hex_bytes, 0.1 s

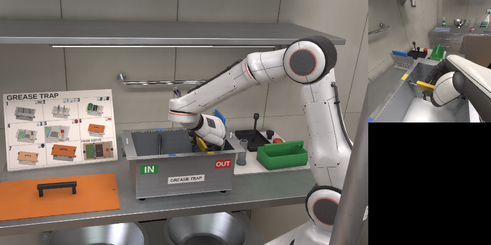R 91 597 1271, -19 80 57, 95 1 30, 24, tips 22 44 177, 30 89 178, 6 89 178, -18 90 173, -39 93 155. Base. Camera 761, 2 38 92, 100 -5 0

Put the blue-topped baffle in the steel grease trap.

8267FF7CE800800800D17800800800800800800800800800800800800800800800800800800
